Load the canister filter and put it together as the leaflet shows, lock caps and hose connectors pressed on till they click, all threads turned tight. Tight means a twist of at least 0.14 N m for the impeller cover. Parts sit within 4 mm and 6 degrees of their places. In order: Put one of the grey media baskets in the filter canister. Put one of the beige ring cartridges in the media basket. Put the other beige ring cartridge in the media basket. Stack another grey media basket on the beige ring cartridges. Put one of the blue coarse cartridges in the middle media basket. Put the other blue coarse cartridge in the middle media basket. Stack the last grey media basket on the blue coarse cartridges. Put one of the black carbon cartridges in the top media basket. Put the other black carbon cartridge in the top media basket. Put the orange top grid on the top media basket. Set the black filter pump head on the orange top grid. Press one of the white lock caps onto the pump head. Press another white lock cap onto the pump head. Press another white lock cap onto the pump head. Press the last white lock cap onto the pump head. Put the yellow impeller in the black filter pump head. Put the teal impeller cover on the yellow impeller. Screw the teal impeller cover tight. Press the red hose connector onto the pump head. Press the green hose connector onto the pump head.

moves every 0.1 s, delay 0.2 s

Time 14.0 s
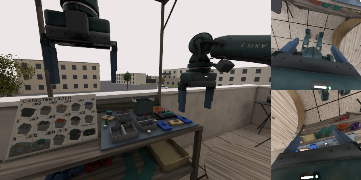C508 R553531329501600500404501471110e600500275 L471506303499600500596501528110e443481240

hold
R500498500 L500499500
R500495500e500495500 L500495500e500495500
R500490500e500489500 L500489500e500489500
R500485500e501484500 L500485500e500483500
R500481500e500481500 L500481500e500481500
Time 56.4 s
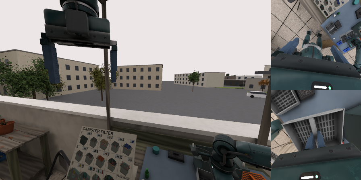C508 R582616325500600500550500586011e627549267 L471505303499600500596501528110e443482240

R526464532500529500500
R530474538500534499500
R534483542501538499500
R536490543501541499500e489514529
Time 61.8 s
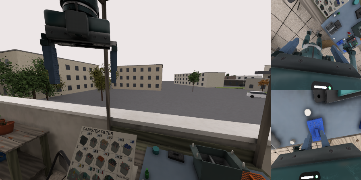C508 R600634294500600501596500471028e626531242 L471506303499600500596501528110e443481240

hold
hold
hold
R500513500
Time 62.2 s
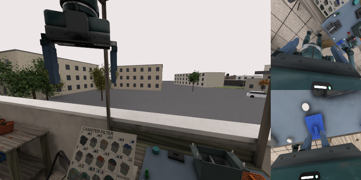C508 R600635291500600500596500472028e625530242 L471506303499600500596501528110e443481240

R500525500
R500525500
R501518501
R500509500
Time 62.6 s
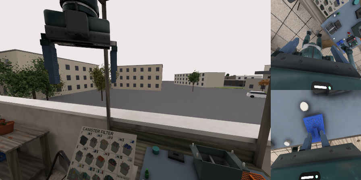C508 R600642291500600500596500472028e626533245 L471506303499600500596501528110e443481240

hold
hold
R500500500
R500500500500500500494
hold
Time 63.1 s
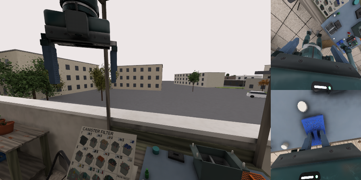C508 R600645291500600500596500472028e627535249 L471506303499600500596501528110e443481240

R500500500500500500494
hold
R500500500500500500494
hold
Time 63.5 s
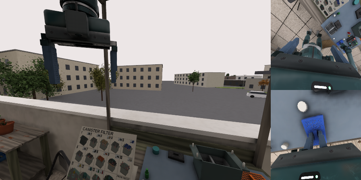C508 R600645291500600500596500472016e627535249 L471506303499600500596501528110e443481240

R500500500500500500497
hold
R500500500500500500497
R500500500500500500497
R500500500500500500497
R500500500500500500497
R500500500500500500497
R500498500500500500497
R500490501500500500497
R501480504500500500497
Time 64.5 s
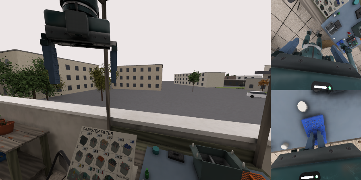C508 R600645291500600500596500472011e627535249 L471506303499600500596501528110e443481240

R505469513500500500497e497492484
R508461523500500500497
R512460532500501500497
R515462538500501500497
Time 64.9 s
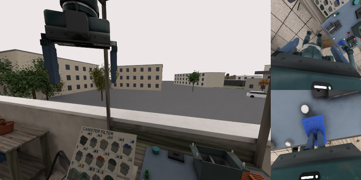C508 R601637294501600500596500472011e626532244 L471505303499600500596501528110e443481240

R515464542500500500497
R515465543500500500497
R515466542500500500497
R516466542500500500497
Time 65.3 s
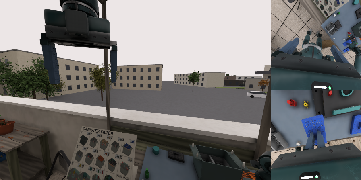C508 R607619310501600500596499471011e626533245 L471505303499600500596501528110e443481240

R516467543500500500497
R516470545500501499497
R518480548501501499497
R519492552501500500497
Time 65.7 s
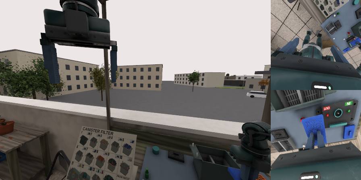C508 R614604329500600500596500471011e628540256 L471505303499600500596501528110e443481240

R519505552500500499497
R518514549500501499497
R514518538500500499497e479522538
R509518526501500499497e484512526
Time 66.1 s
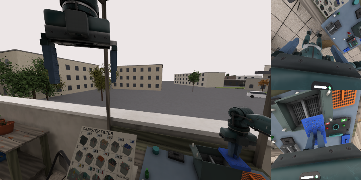C508 R622599351500600500595500470011e624557278 L471505303499600500596501528110e443481240

R506510514501500498497e491506512
R503504505501500498497
R502500501501500499497
R501500500500500499497
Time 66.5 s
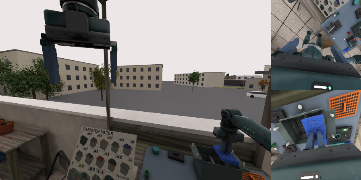C508 R627606363500600499595500469011e616564290 L471506303499600500596501528110e443481240

R500500500500500499497
R500500500501500500497
R501500500500500500497
R500499500500500500497
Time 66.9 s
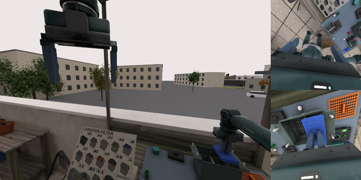C508 R627606363501600500595499469011e616564290 L471506303499600500596501528110e443481240

R499500500500500500497
R500500500500500500497
R500503500500500500497
R500509500500500500497
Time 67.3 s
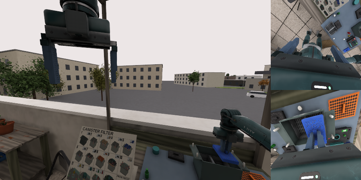C508 R627606363501600500595499469011e617564290 L471506303499600500596501528110e443481240

R500516500500500500497
R500522501500500500497
R500527500500500500497
R500531500500500500497
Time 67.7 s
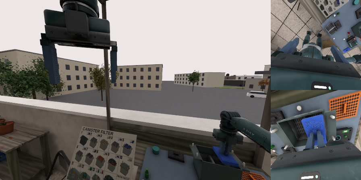C508 R627610363501600500595499470011e617565290 L471506303499600500596501528110e443481240

R500531500500500500497
R500529500500500500497
R500524500500500500497
R500517500500500500497
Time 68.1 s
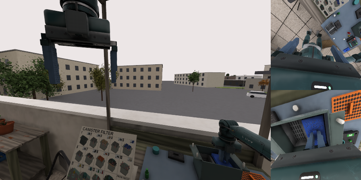C508 R627623363501600500595499470011e616568289 L471506303499600500596501528110e443481240

R500510500500500500497
R500504500500500500497
R500501500500500500504
hold
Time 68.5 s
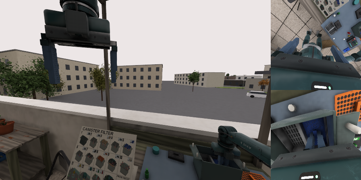C508 R627631363501600500595499470011e616570290 L471506303499600500596501528110e443481240

hold
R500501500500500500511
hold
hold
hold
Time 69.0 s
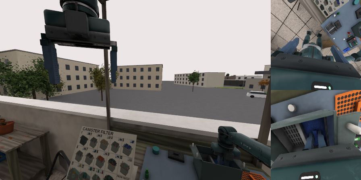C508 R627632364501600500595499470019e616570290 L471506303499600500596501528110e443481240

hold
hold
R500482500
R500462499
R502449495500498500500
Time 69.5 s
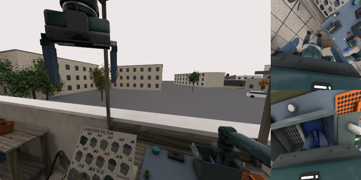C508 R627631363501600500595499470022e616570290 L471506303499600500596501528110e443481240

R504445489500494500500
R508448478500488500500
R512457467500482500500
R516479457500477500500
